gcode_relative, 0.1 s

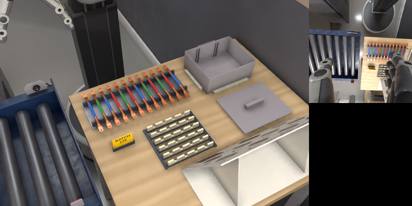R 418 -306 1206, 0 0 -100, 2 100 0, 152, tips 0 -92 176, 30 90 178, 0 90 178, -30 90 178. Base. Camera 1222 -352 1714, -58 30 -75, 47 88 -1

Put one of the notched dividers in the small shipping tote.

G91 G1 X8.5 Y9.4 Z-8.3 A0.5 B-0.1 C-3.1 S135.9
M100 (thumb) 0.0 1.5 0.1
M100 (index) 0.0 -1.6 0.1
M100 (middle) 0.0 -1.6 0.1
M100 (ring) 0.0 -1.6 0.1
